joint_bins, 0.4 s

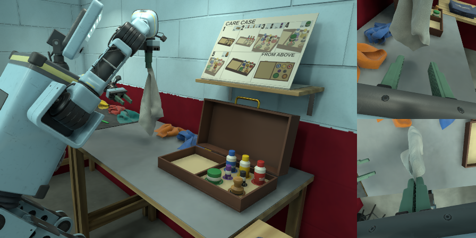R joints 168 2 -116 51 -40 104 39, 535 -48 409, 0 1 -100, 8 -100 -1, 2. L joints 120 61 -89 105 -32 45 -68, 521 143 201, 9 -92 -37, -100 -9 -2, 43. Torso joints 350. Base. Camera -225 -1090 477, 66 71 -25, 74 -68 3

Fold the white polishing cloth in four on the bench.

127 128 132 127 125 130 176 0 129 128 128 128 128 128 128 100 127 128 128 128
